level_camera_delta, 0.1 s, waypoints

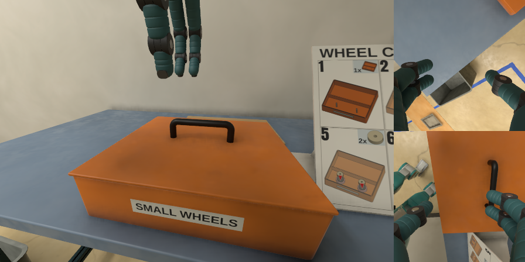R -24 -10 204, 0 100 0, 19 0 98, 71, tips 0 -45 146, 12 43 147, -12 43 147. L -280 7 171, -20 92 33, 47 39 -80, 69, tips 0 44 145, 12 -43 147, -12 -43 146. Base. Head -30 22. Camera 217, 0 37 93, 100 0 0

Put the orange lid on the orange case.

R499501499501500499501t500500499i500500499m500500500 L499501499501500499501t500500500i500500500m500500500 B471546500 E500501
